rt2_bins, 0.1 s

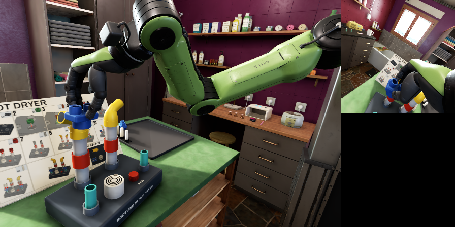R 477 -574 318, 9 -24 -97, 4 -97 24, 26, tips 15 27 123, 23 67 125, 5 69 126, -10 43 55. Base. Camera 689 -239 431, -82 -50 -30, -54 84 7

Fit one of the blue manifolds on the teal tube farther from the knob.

0 128 128 121 128 128 128 224 128 128 128 128 128 128 128 128 128 128 128 128 128 128 128
